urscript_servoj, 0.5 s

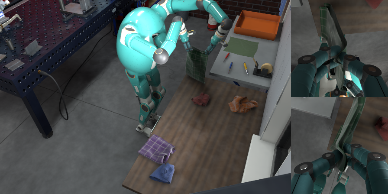R joints 91 41 -53 126 79 -94 165, 368 10 1075, 33 25 -91, 45 -89 -8, 0, tips 0 -3 142, 12 8 145, -12 9 145. L joints 117 30 -103 53 143 -94 132, 489 26 1075, -36 -14 -92, 4 -99 13, 0, tips 0 4 146, 12 -6 148, -12 -6 147. Torso joints 484. Base. Camera 970 -1381 2078, -42 58 -70, 83 55 -4
servoj([1.5859, 0.7144, -0.9325, 2.1921, 1.3752, -1.6453, 2.8833]) # right
rq_move(255) # right
set_thumb([0.000, -0.003, 0.142]) # right
set_index([0.012, 0.008, 0.145]) # right
set_middle([-0.012, 0.009, 0.145]) # right
servoj([2.0358, 0.5188, -1.8003, 0.9210, 2.4950, -1.6479, 2.2985]) # left
rq_move(255) # left
set_thumb([0.000, 0.004, 0.146]) # left
set_index([0.012, -0.006, 0.148]) # left
set_middle([-0.012, -0.006, 0.147]) # left
set_torso([0.484])
set_base([0.000, 0.000, 0.0000])

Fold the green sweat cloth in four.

servoj([1.4924, 0.7767, -0.9573, 2.2515, 1.3081, -1.6041, 2.8505]) # right
set_thumb([0.000, 0.012, 0.133]) # right
set_index([0.012, -0.007, 0.138]) # right
set_middle([-0.012, -0.007, 0.138]) # right
servoj([1.9865, 0.4612, -1.7885, 0.8927, 2.4754, -1.5866, 2.3073]) # left
set_thumb([0.000, -0.009, 0.139]) # left
set_index([0.012, 0.007, 0.142]) # left
set_middle([-0.012, 0.004, 0.142]) # left
set_base([0.000, 0.000, -0.0002])
